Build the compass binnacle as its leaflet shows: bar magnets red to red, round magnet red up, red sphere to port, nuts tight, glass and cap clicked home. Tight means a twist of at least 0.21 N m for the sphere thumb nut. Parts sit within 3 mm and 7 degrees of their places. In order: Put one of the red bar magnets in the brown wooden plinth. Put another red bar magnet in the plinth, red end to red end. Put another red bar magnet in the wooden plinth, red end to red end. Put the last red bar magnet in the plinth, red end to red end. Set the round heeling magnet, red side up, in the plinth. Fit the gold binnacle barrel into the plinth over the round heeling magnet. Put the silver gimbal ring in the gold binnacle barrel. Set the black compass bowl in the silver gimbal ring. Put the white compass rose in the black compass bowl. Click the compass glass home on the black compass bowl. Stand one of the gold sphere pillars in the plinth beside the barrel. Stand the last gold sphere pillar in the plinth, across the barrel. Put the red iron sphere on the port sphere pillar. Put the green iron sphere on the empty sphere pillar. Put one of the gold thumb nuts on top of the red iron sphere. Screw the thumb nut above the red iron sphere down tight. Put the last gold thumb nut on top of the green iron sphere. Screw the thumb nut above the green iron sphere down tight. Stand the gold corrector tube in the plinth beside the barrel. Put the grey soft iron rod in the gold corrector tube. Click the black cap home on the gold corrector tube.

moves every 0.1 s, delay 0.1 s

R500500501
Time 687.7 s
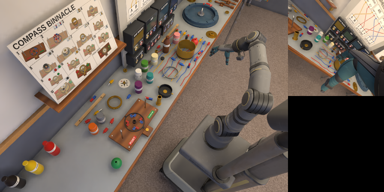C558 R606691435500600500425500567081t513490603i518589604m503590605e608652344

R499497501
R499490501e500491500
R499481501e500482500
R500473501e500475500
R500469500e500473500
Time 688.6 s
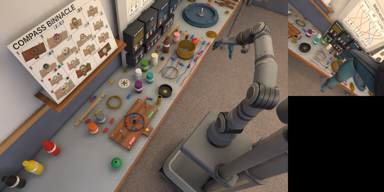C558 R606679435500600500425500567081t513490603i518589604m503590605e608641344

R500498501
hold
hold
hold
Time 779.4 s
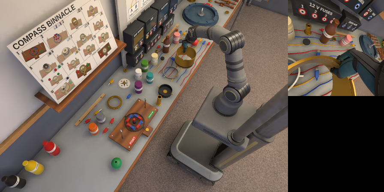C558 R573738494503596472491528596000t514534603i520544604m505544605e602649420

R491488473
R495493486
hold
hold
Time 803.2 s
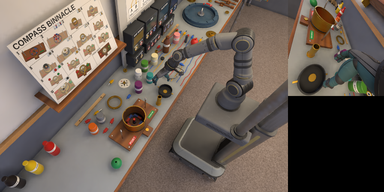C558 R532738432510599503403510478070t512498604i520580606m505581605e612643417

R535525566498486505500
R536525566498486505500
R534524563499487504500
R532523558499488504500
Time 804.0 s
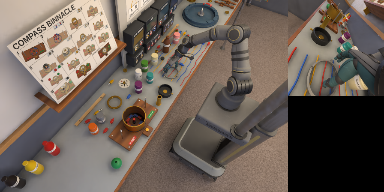C558 R551753468500600500412500453070t512498604i520580606m505581605e619656443

R503502505500499500500
hold
hold
hold
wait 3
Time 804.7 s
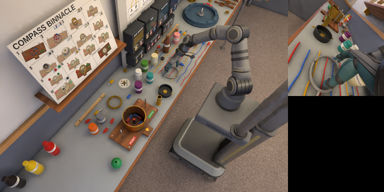C558 R552754470500600500413500451070t512498604i520580606m505581605e620658446

hold
R500505499
R500511499
R500518499
R500521500
R500520500
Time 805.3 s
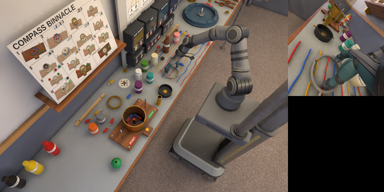C558 R552756470500600500413500451070t512498604i520580606m505581605e619659447

R500517500
R500511500
hold
hold
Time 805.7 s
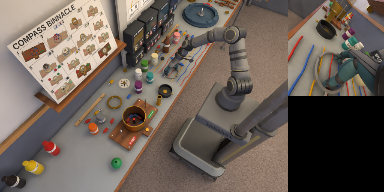C558 R552762470500600500413500451070t512498604i520580606m505581605e619662450

hold
hold
Rt500495500i500506500m500506500
Rt500492499i500509499m500509500
Rt500491498m500509499
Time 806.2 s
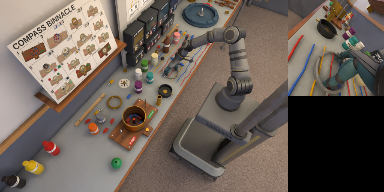C558 R552763470500600500413500451073t512497605i520584606m505582606e619663450

Rt501489497m500510499
R499500500t501487496i500503499m500511499
Rt501486496i500504499m500512499
Rt501484495m500513498
Rt501482494i500504498m500513497
Rt501481493m500514496
Rt501479492i500505498m500516496
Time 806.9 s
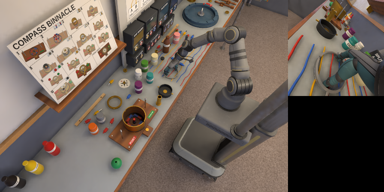C558 R552763470499600500413499452075t512498605i520587605m506584607e619663450

Rt502479492i500506498m500517496
Rt502478491m500519495
Ri501507498m500520495
Rt502476490i501507497m499520494
Rt502475490i501507497m499521493
R500500500t500474489m499522493
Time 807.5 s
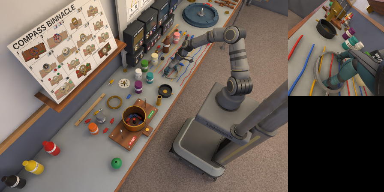C558 R552763470499600500413499452075t513498605i520587605m506584606e619663450

R500496500t503473489i501508497m499523493
R499485499t503473487m499524492
R496472494500502499500t503472487i501509497m499525492
R490461484500506499500t501472486i501510496m499525492
R482456471500510500500t500470485
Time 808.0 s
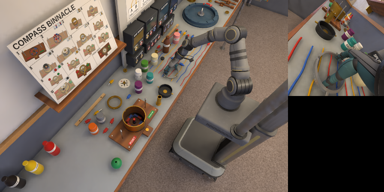C558 R552759469500600500412500452076t514497605i520586605m506585606e619660448

R473457457500515500500t500469484i501511495m498526491
R466461446500519500500t501468483
R462466441500522500500t501466482i501511495m498527490
R461470439500523500500t502466483i501512495
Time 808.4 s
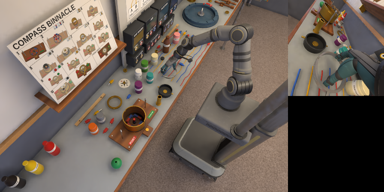C558 R544745458500600500406500465076t512497605i520587605m506586606e618650435

R461472437499523500500m498528490
R461472437499523500500t503466483i501513494m498528489
R462473439500522500500m498529489
R463474441500521501500t503465482m498529488
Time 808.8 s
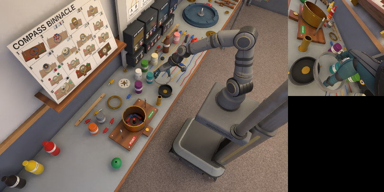C558 R532736437501600500400501490076t512498606i520588605m505587606e615642419

R464474443500520502500t503464481i502513494
R464474444499520502500m498529488
R466475447499519501500t504463481m498530488
R468477450500519501500t504463480m498531487
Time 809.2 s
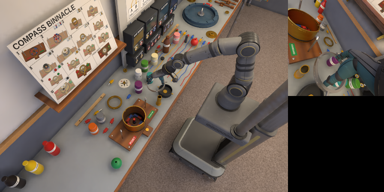C558 R520729419501600500401501513077t512498605i520588605m505587606e612641406

R468477450500519501500i502514493
R465476447501520501500t504462479
R462474442500522501500m498531486
R460474438500523501500t504462480i502514493m498532486
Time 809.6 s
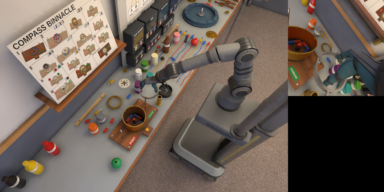C558 R510721402501600500406501534076t513499606i520588605m505587606e607642400

R459484436500524501500t505462480
R460499436500524501500i502515493
R467520446500520501500m498533486
R476538460500515501500
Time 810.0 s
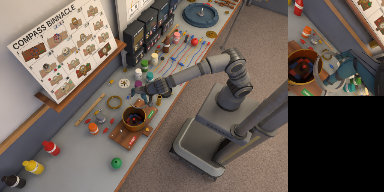C558 R497716382501600500418501557076t514499606i520589604m506588605e593650390

R486546476500509501500
R493546489m497533485
R497534496
R500519499500500501500
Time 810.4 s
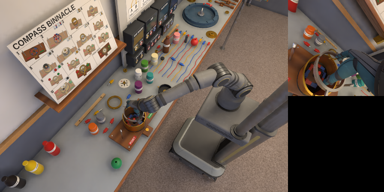C558 R490729371501600500427501568076t514500606i520589604m506588606e582661382

R500507500
Ri502513493
Rt504460479
hold
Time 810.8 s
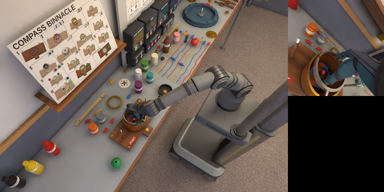C558 R490734370500600500427500568076t514500606i520589604m506589605e581663381

Rm496533484
R502500501500501501500
R503502501501502504500
R504504501502502505500
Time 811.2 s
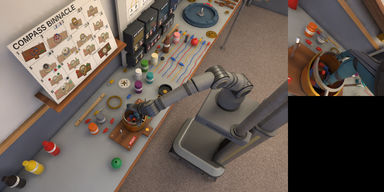C558 R490734371500600500427500568076t514500606i520589604m506589605e581663381

R504506501
R503506501m496534484
R501505501
R501504501
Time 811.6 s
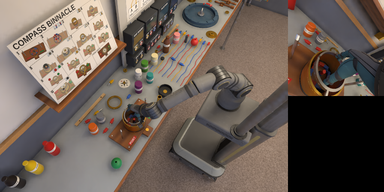C558 R491736371496600502428496569076t514500606i520589604m506589605e583662380

Rt504459478
Rm495534484
R500500501
Rt505459478
Ri502513493
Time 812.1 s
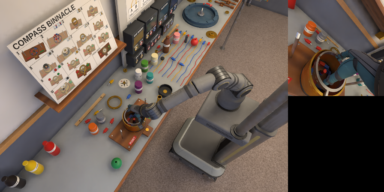C558 R491738371496600502428496569076t514500606i520589604m505588605e582662380

Ri502513493
Ri502513493
hold
R500499501500499500500
R500500501t505459477
R500501502
R499502502i503513493
R499503502i503513493
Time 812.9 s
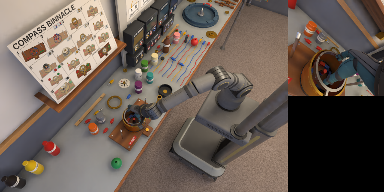C558 R491738371496600502427496569076t514500606i520589604m505588606e582663380

Ri503513493
Rt504460478
hold
Rt504460479
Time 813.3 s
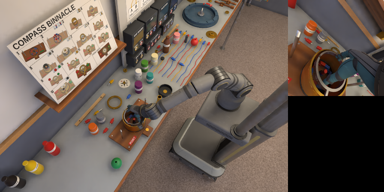C558 R491739371496600502427496569076t514500606i520589604m505588606e582663379

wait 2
R500500501t500487496i501500500m499506498
R499502502t499500498i500490501m500492500
Rt499504498i500488501m500489500
R499501503i500488501m500488500
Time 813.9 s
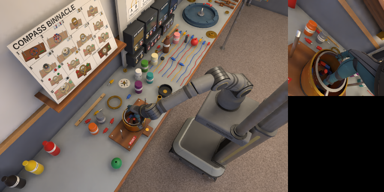C558 R490739371496600502427496569076t514499606i520587605m505587605e582663379

R499500503500500499500t499508499i500489500m500488500
R499498502t499511500i500489500m500488500
R501489501t499513500i500490500m500488500
R503479499t500512500i500489500m500488500
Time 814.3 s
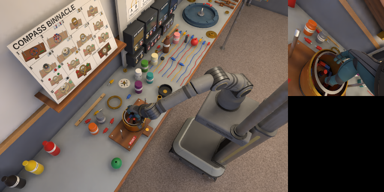C558 R490740372496600502427496569051t513508604i520571606m505572605e581664380

R504470501500501501500t500510500i500488500m500488500
R506466505500503500500t500509500i500488500m500489500
R511464515499507499500t501513497i499492498m500493498
R519464526498511498500t500499500i500497500m500498500
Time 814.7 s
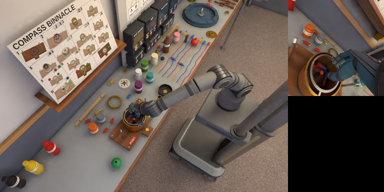C558 R491732372496600502428496569024t513521605i520557606m505557606e584661381

R529473540497517497500t500501500i500499500m500499500
R538484550496522497500t501511496i499492498m500493497
R542496556496525496500t500500501i500499500m500499500
R544504559495527496500t500505499i500497499m500497499
